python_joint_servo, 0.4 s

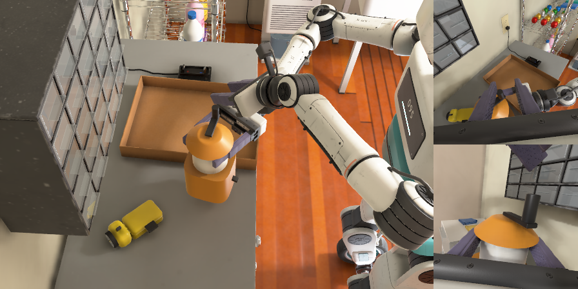R joints 71 36 -85 100 -31 -14 -76, 615 48 238, 64 76 0, 76 -64 0, 88. L joints 132 28 -111 97 -74 40 -154, 566 -27 363, 54 -54 -64, -71 -71 0, 42. Torso joints 386. Camera 542 760 1215, 3 -60 -80, -100 -6 0
right.servo_j([1.232, 0.632, -1.481, 1.742, -0.534, -0.244, -1.319])
right.gripper.move(0.088)
left.servo_j([2.301, 0.482, -1.943, 1.690, -1.284, 0.692, -2.686])
left.gripper.move(0.042)
torso.move(0.386)

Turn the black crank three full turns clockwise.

right.servo_j([1.203, 0.703, -1.434, 1.758, -0.562, -0.176, -1.302])
right.gripper.move(0.078)
left.servo_j([2.303, 0.482, -1.944, 1.694, -1.286, 0.692, -2.681])
